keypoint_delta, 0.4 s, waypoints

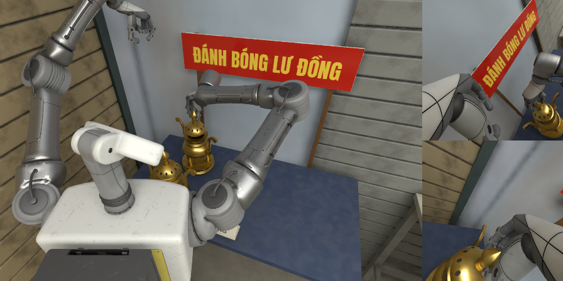R -98 639 991, -2 100 0, -57 -1 82, 26, tips 15 29 134, 27 71 136, 7 71 135, -11 47 60. L -271 298 999, 0 100 0, -80 0 -60, 15, tips 16 -28 122, 18 -73 123, 7 -47 80, -11 -43 71. Base. Camera 944, -2 62 78, 100 3 0

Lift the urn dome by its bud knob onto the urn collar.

R500512499491500512508501488t502520494i497488497m500494497r500500500 L502500500503500503496500497t500500500i500500500m500500500r500500500 B500500500
